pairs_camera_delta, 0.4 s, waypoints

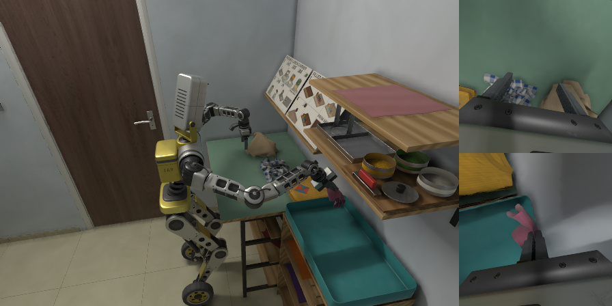R 514 173 1285, 73 51 45, 66 -69 -29, 3. L 97 -60 1715, 5 85 53, -16 -51 84, 90. Base. Camera 1826, -5 -85 -53

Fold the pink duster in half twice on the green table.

R: position x=+29 y=+12 z=+11 rotation rx=+0.3 ry=+0.0 rz=+0.2 grip=-3 | L: position x=+0 y=+0 z=+0 | base forward=+0 left=+0 turn_left=+0.0
